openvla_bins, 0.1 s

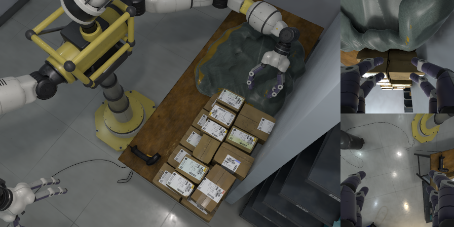R -584 408 1319, 16 37 92, 71 -69 15, 202, tips 29 -117 235, 29 116 235, -29 116 235, -29 -116 235. L 537 -145 1744, -28 81 52, 86 46 -24, 90, tips 29 58 235, 29 -57 235, -29 -58 235, -29 58 235. Camera 1753, -4 -40 -92

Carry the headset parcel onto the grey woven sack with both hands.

130 130 131 131 134 130 255 128 128 128 128 128 128 128 128 128 128 128 128 128 128 128 128 128 128 114 128 128 128 128 128 128 128 128 128 128 128 128
